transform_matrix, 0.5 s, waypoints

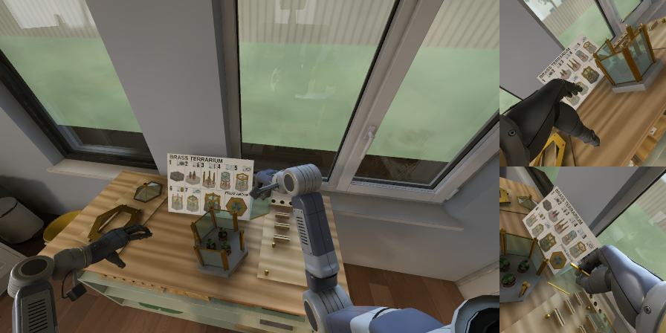R 530 -88 309, 10 7 -99, 94 32 12, 0, tips 15 40 124, 24 51 125, 6 51 125, -10 43 56, -22 42 51. L 446 354 174, 26 -22 -94, -72 60 -34, 96, tips 15 12 123, 21 -106 124, 4 -106 125, -13 -107 122, -28 -104 102. Base. Camera 117 -6 802, 75 -7 -65, -9 -100 0
right matrix: -0.322 0.941 0.099 0.530 0.946 0.316 0.074 -0.088 0.038 0.118 -0.992 0.309; gripper: 0.000; thumb: 0.015 0.040 0.124; index: 0.024 0.051 0.125; middle: 0.006 0.051 0.125; ring: -0.010 0.043 0.056; little: -0.022 0.042 0.051
left matrix: -0.642 -0.721 0.260 0.446 -0.767 0.605 -0.216 0.354 -0.001 -0.339 -0.941 0.174; gripper: 0.096; thumb: 0.015 0.012 0.123; index: 0.021 -0.106 0.124; middle: 0.004 -0.106 0.125; ring: -0.013 -0.107 0.122; little: -0.028 -0.104 0.102
base: 0.000 0.000 0.000

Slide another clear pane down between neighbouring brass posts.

right matrix: -0.662 0.749 0.042 0.459 0.747 0.653 0.125 0.001 0.067 0.114 -0.991 0.346; thumb: 0.022 0.083 0.095; index: 0.018 0.029 0.112; middle: 0.004 0.029 0.110; little: -0.021 0.042 0.051
left matrix: -0.642 -0.720 0.262 0.446 -0.767 0.605 -0.216 0.354 -0.003 -0.339 -0.941 0.174
